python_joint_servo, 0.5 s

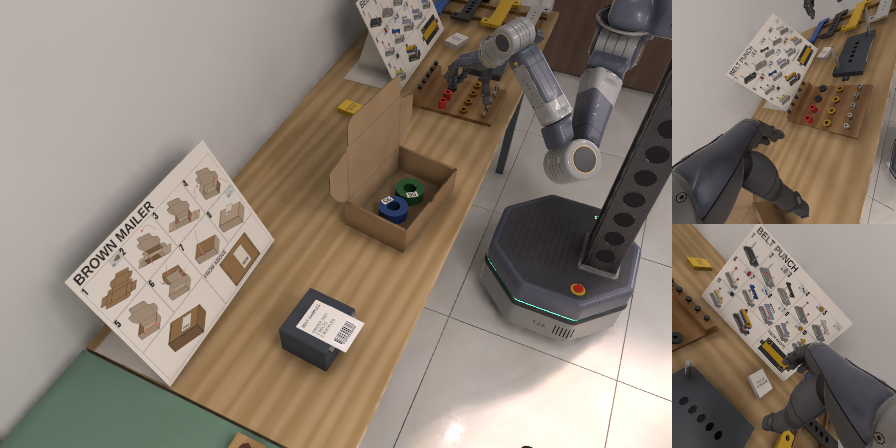R joints 63 82 -72 108 69 -77 28, 498 -234 197, 0 0 -100, 97 24 0, 81, tips 15 0 125, 21 95 126, 4 96 125, -13 97 121, -28 97 106. L joints 84 62 -57 120 86 -94 -11, 373 287 198, 1 1 -100, -80 60 -1, 96, tips 16 11 123, 21 -101 126, 4 -105 125, -13 -106 122, -28 -103 103. Torso joints 514. Base. Camera 112 1552 1063, 31 -60 -74, -89 -45 -2
right.servo_j([1.104, 1.422, -1.263, 1.886, 1.209, -1.336, 0.496])
right.gripper.move(0.081)
right.move_thumb(0.015, 0.000, 0.125)
right.move_index(0.021, 0.095, 0.126)
right.move_middle(0.004, 0.096, 0.125)
right.move_ring(-0.013, 0.097, 0.121)
right.move_little(-0.028, 0.097, 0.106)
left.servo_j([1.473, 1.087, -0.987, 2.101, 1.497, -1.645, -0.186])
left.gripper.move(0.096)
left.move_thumb(0.016, 0.011, 0.123)
left.move_index(0.021, -0.101, 0.126)
left.move_middle(0.004, -0.105, 0.125)
left.move_ring(-0.013, -0.106, 0.122)
left.move_little(-0.028, -0.103, 0.103)
torso.move(0.514)
base.move(0.000, 0.000, 0.000)

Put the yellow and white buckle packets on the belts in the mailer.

right.servo_j([1.010, 1.387, -1.357, 1.836, 0.992, -1.348, 0.775])
right.gripper.move(0.083)
right.move_thumb(0.015, -0.003, 0.124)
right.move_index(0.021, 0.096, 0.125)
left.servo_j([1.143, 1.160, -1.100, 1.792, 1.160, -1.437, -0.013])
left.move_thumb(0.015, 0.012, 0.123)
left.move_index(0.021, -0.105, 0.124)
left.move_middle(0.004, -0.106, 0.125)
left.move_ring(-0.013, -0.107, 0.122)
left.move_little(-0.029, -0.104, 0.103)
